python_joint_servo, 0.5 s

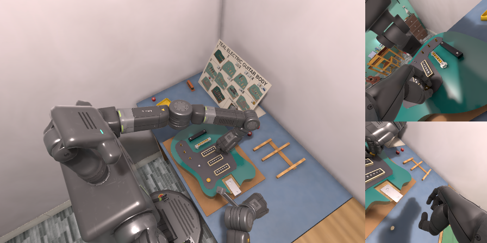R joints 18 59 -31 133 34 -77 48, 379 -248 957, 0 0 -100, 100 8 0, 12, tips 18 28 106, 17 66 107, 7 44 74, -10 40 66, -21 39 60. L joints 72 -8 -86 24 94 -109 -151, 471 37 889, 0 1 -100, 100 -9 0, 8, tips 18 -35 124, 24 -55 125, 6 -62 125, -10 -42 56, -22 -41 51. Torso joints 379. Base. Camera 126 -319 1890, 21 50 -84, 86 -51 -9
right.servo_j([0.317, 1.024, -0.545, 2.317, 0.595, -1.352, 0.839])
right.gripper.move(0.012)
right.move_thumb(0.018, 0.028, 0.106)
right.move_index(0.017, 0.066, 0.107)
right.move_middle(0.007, 0.044, 0.074)
right.move_ring(-0.010, 0.040, 0.066)
right.move_little(-0.021, 0.039, 0.060)
left.servo_j([1.254, -0.144, -1.500, 0.414, 1.633, -1.903, -2.639])
left.gripper.move(0.008)
left.move_thumb(0.018, -0.035, 0.124)
left.move_index(0.024, -0.055, 0.125)
left.move_middle(0.006, -0.062, 0.125)
left.move_ring(-0.010, -0.042, 0.056)
left.move_little(-0.022, -0.041, 0.051)
torso.move(0.379)
base.move(0.000, 0.000, 0.000)

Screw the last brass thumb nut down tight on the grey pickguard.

right.servo_j([0.323, 1.021, -0.547, 2.319, 0.596, -1.360, 0.839])
right.move_ring(-0.010, 0.041, 0.065)
right.move_little(-0.021, 0.040, 0.059)
left.servo_j([1.215, 0.041, -1.403, 0.650, 1.772, -1.742, -2.158])
left.gripper.move(0.024)
left.move_thumb(0.015, -0.028, 0.124)
left.move_index(0.023, -0.067, 0.125)
left.move_middle(0.006, -0.065, 0.125)
left.move_ring(-0.010, -0.041, 0.060)
left.move_little(-0.022, -0.040, 0.054)
torso.move(0.378)
